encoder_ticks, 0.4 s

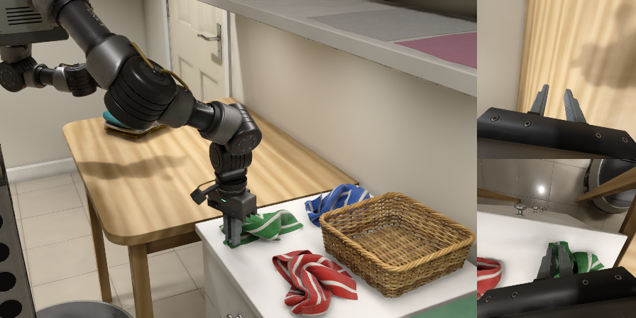R joints 25 53 -52 77 -61 -27 72, 388 -477 17, 0 0 -100, -37 93 0, 9. L joints -9 17 -44 115 28 -53 -80, 410 115 119, 68 -20 -70, -70 7 -71, 30. Torso joints 940. Camera -36 -1467 691, 37 83 -40, 91 -42 -2
2330,2653,1456,2919,1353,1738,2865,9,1941,2238,1549,3356,2372,1447,1134,30,940

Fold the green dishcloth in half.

2351,2689,1481,3027,1258,1724,2968,5,1941,2237,1549,3356,2372,1447,1134,30,940
